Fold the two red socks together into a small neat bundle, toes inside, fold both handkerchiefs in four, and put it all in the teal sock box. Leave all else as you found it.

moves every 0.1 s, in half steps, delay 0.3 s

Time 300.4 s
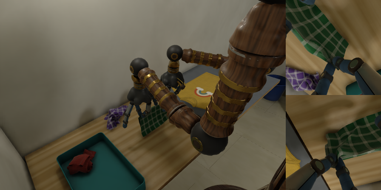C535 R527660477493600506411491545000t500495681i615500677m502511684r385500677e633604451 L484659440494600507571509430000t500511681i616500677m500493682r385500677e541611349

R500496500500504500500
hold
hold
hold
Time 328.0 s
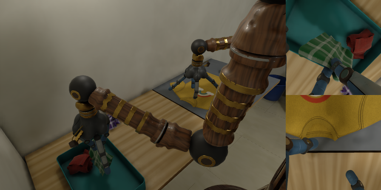C535 R565663489499600501489501401090t500445679i646500657m500555679r355500658e669579487 L438644373492600504413495451000t500506682i626500673m500487683r377500675e536611340

L460546469497500494500
L478552483497500494500
L500552500497500494500
L520550512
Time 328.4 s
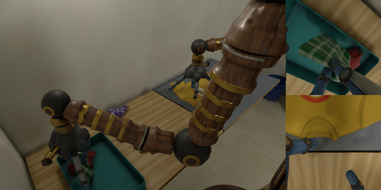C535 R565663489499600501489501401090t500445679i646500657m500555679r355500658e669579487 L423649360494600502413496451000t500506682i626500673m500487683r377500675e525609339

L532548522499500499500
L541548525
L542548529
L542546529
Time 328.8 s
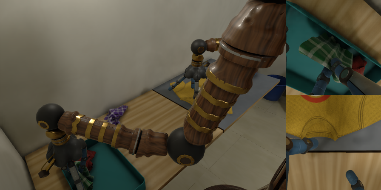C535 R565663489499600501489501401090t500445679i646500657m500555679r355500658e669579487 L421661359499600500413500451000t500506682i626500673m500487683r377500675e523608339

L542542529
L542540526
L542536526
L541534525
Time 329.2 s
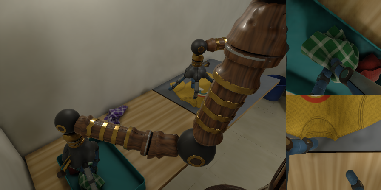C535 R565663489499600501489501401090t500445679i646500657m500555679r355500658e669579487 L430672365500600500413500451000t500506682i626500673m500487683r377500675e530610339

L536530523
L531528520
L525524517
L520522512
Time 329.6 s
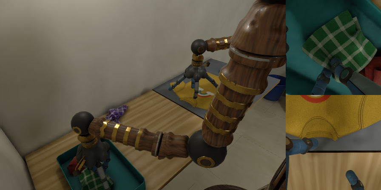C535 R565663489499600501489501401090t500445679i646500657m500555679r355500658e669579487 L438680371500600500413500451000t500506682i626500673m500487683r377500675e538611339

L515516507
L510508504
L506506500
L501504499
